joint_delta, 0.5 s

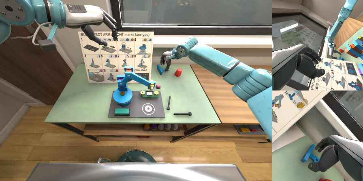R joints 84 33 -73 73 54 -59 32, 690 -195 865, 3 0 -100, 98 19 3, 51, tips 15 14 124, 24 80 125, 6 80 125. L joints 96 54 -61 117 86 -48 -5, 532 104 1115, 45 -29 -85, -31 83 -45, 27, tips 15 -26 124, 24 -67 125, 7 -68 125. Torso joints 229. Base. Camera 174 0 1274, 59 0 -80, 1 -100 0

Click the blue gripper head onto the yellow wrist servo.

R498442505372517549431501t500499500i500500500m500501500 L474534553413703469442501t501501499i500499500m500500500 B500500500
